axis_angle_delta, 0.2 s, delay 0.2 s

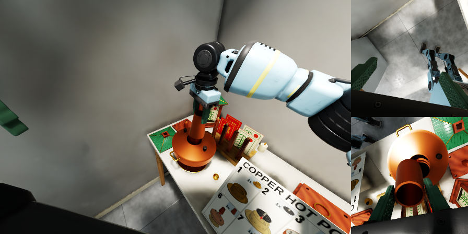R 513 -3 339, 1 0 -100, 83 56 1, 50. L 240 399 466, 0 0 -100, 0 -100 0, 110. Base. Camera 144 17 616, 77 16 -62, 20 -98 0

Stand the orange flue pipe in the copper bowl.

right position: 2.6 0.4 -0.9; gripper: 4.0
left position: 0.0 0.0 0.0
base: 0.0 0.0 0.0
